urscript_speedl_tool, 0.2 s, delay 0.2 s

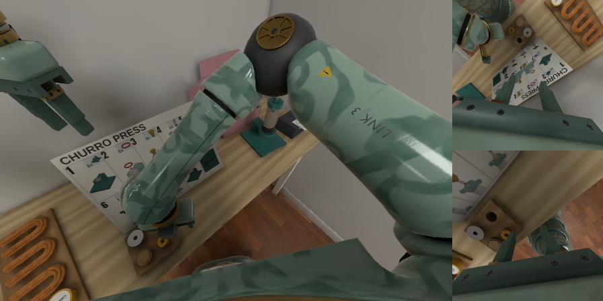R -130 459 98, 2 100 -1, 98 -1 18, 50. L -275 179 200, 0 100 0, -97 0 22, 48. Base. Camera 1368, 0 78 62, 100 0 0

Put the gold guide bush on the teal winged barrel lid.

speedl(in_tool([-0.003, -0.078, 0.017, 0.01, 0.00, -0.41]), a=5) # right
rq_move(138) # right
speedl(in_tool([0.000, 0.000, 0.000, 0.00, 0.00, 0.00]), a=5) # left
rq_move(143) # left
set_base([0.000, 0.000, 0.00])
